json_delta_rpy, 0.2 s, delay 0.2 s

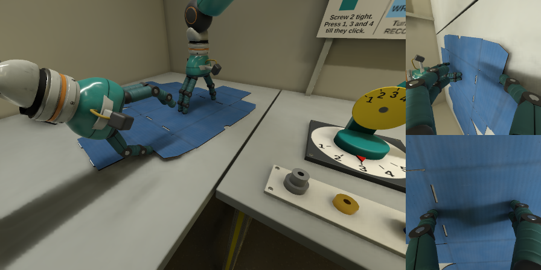R 526 -412 836, 0 0 -100, 0 100 0, 126, tips 0 -75 146, 12 74 147, -12 74 146. L 429 -193 879, 8 -80 -60, -5 60 -80, 92, tips 0 57 145, 12 -52 147, -12 -52 147. Base. Head -46 35. Camera 167 -61 1043, 57 -59 -57, -72 -70 0

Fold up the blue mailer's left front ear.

{"right": {"grip": 0.93}, "left": {"position": {"x": 0.0, "y": -1.2, "z": 2.3}, "grip": 0.62, "thumb": {"thumb_x": 0.0, "thumb_y": -1.9, "thumb_z": -0.4}}}
